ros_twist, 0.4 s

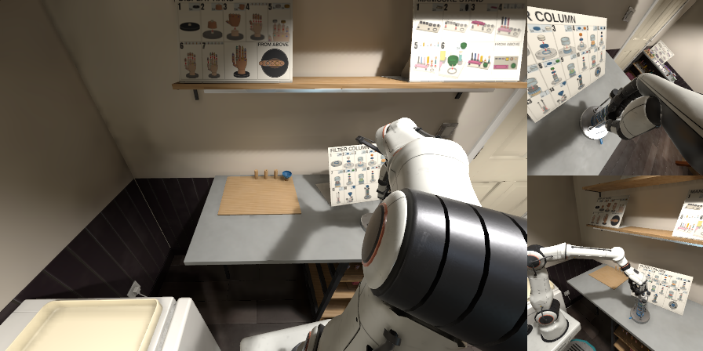R 456 -407 1112, 1 0 -100, 25 -97 1, 18, tips 22 47 177, 34 86 179, 10 87 179, -14 57 94, -30 55 85. Base. Camera 28 140 1553, 81 -14 -57, -17 -99 0

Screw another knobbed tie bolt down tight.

twist: {linear: {x: 0.004, y: -0.002, z: 0.000}, angular: {x: -0.01, y: -0.01, z: -1.45}}
gripper: {position: 0.002}
thumb: {thumb_x: -0.002, thumb_y: 0.001, thumb_z: 0.000}
index: {index_x: 0.000, index_y: -0.003, index_z: -0.002}
middle: {middle_x: -0.001, middle_y: -0.003, middle_z: -0.001}
ring: {ring_x: 0.000, ring_y: 0.000, ring_z: 0.000}
little: {little_x: 0.000, little_y: 0.000, little_z: 0.000}
cmd_vel: {linear: {x: 0.000, y: 0.000}, angular: {z: 0.000}}
